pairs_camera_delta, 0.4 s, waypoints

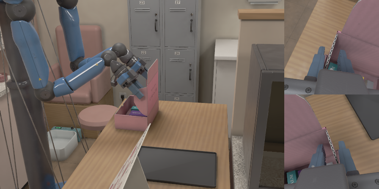R 0 -2 1452, 68 73 -3, -42 35 -83, 29. L 52 -82 1643, 75 63 21, -7 38 -92, 28. Base. Camera 730, -3 -93 -38

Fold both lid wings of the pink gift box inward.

R: position x=-20 y=-11 z=-12 rotation rx=-0.2 ry=-15.7 rz=-7.1 grip=+14 | L: position x=-14 y=-21 z=+9 rotation rx=+0.1 ry=+15.7 rz=+6.6 grip=+15 | base forward=+0 left=+0 turn_left=+0.0
